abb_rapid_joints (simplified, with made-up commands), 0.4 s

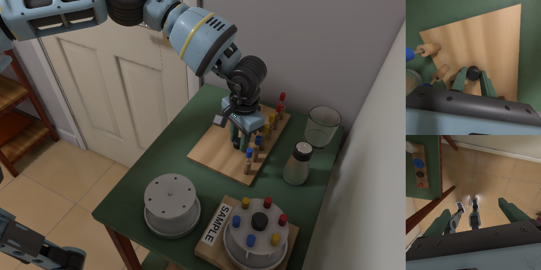R joints 20 -1 -15 114 0 -115 15, 359 -166 765, 0 0 -100, 0 -100 0, 110. L joints 115 34 -125 65 -70 64 63, 598 325 878, -1 -1 -100, -62 78 0, 30. Torso joints 463. Base. Camera 564 -220 1474, -8 68 -73, 99 10 -1
T_ROB_R: MoveAbsJ [20.4,-0.6,-15.0,114.1,-0.4,-115.2,14.9], v10, fine, tool0;
T_ROB_R: g_MoveTo 110.0;
T_ROB_L: MoveAbsJ [114.9,34.0,-124.9,64.6,-70.0,64.1,63.0], v10, fine, tool0;
T_ROB_L: g_MoveTo 30.3;
Set_torso [462.9];
Set_base [0.0,0.0,0.0];

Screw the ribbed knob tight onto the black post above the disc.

T_ROB_L: MoveAbsJ [115.8,34.4,-124.9,65.5,-70.1,64.7,63.4], v10, fine, tool0;
T_ROB_L: g_MoveTo 0.3;
Set_base [0.0,-0.1,0.0];
